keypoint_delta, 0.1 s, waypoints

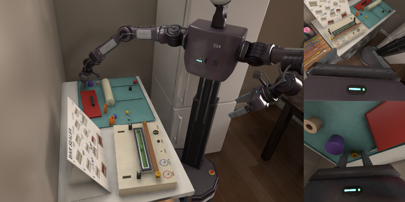R -449 930 1488, -32 95 4, -12 0 -99, 41. L 372 541 766, -59 74 33, 48 0 87, 110. Base. Camera 1830, 4 57 82, 100 -6 0

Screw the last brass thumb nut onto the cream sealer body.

R500500500496499479501500522 L499500500 B500500500
